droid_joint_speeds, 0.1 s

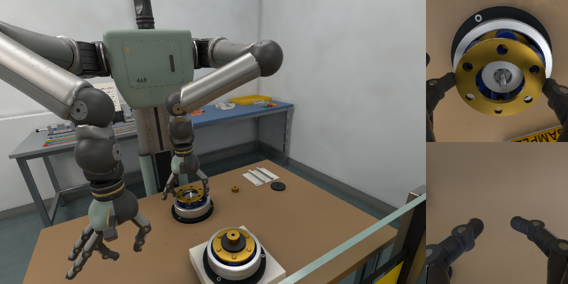R joints 102 27 -127 91 -58 9 -118, 562 -186 115, 0 0 -100, 4 -100 0, 29, tips 0 -24 145, 23 100 131, 0 23 146, -23 102 129. L joints 87 10 -114 116 -69 -14 78, 349 17 72, 0 0 -100, 44 90 0, 92, tips 0 59 145, 23 -78 145, 0 -51 147, -23 -81 144. Torso joints 853. Base. Camera 981 -124 494, -87 33 -36, 38 92 -6

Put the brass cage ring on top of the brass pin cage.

[0.00, 0.00, 0.00, 0.00, 0.00, 0.00, -0.01, 0.77, 0.000, 0.000, 0.000, 0.000, 0.000, 0.000, 0.000, 0.000, 0.000, 0.000, 0.000, 0.000, 0.00, -0.01, 0.00, -0.01, 0.00, 0.00, 0.00, 0.39, 0.000, 0.000, 0.000, 0.000, 0.000, 0.000, 0.000, 0.000, 0.000, 0.000, 0.000, 0.000, 0.000, 0.000, 0.000, 0.00]
